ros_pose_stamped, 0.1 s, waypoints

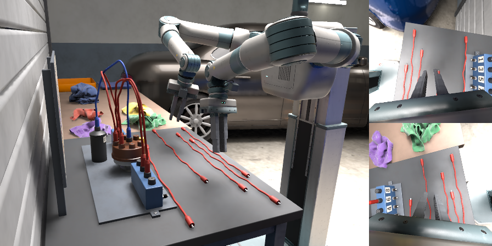R 507 -205 122, 14 -29 -95, -93 29 -23, 22. L 493 181 113, 8 31 -95, 96 22 16, 22. Base. Camera 964 982 471, -38 -88 -28, -92 39 2
right_pose: {position: {x: 0.5065, y: -0.2046, z: 0.1220}, orientation: {x: 0.574, y: -0.803, z: 0.160, w: 0.027}}
right_gripper: {position: 0.0216}
left_pose: {position: {x: 0.4934, y: 0.1810, z: 0.1133}, orientation: {x: -0.604, y: -0.780, z: -0.151, w: 0.063}}
left_gripper: {position: 0.0217}
base: {forward: 0.0000, left: 0.0000, turn_left: 0.000}

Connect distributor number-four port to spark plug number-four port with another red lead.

right_pose: {position: {x: 0.4765, y: -0.2184, z: 0.1027}, orientation: {x: 0.627, y: -0.750, z: 0.180, w: 0.109}}
left_pose: {position: {x: 0.4708, y: 0.2022, z: 0.0968}, orientation: {x: -0.638, y: -0.738, z: -0.176, w: 0.129}}
base: {forward: 0.0000, left: 0.0001, turn_left: 0.000}
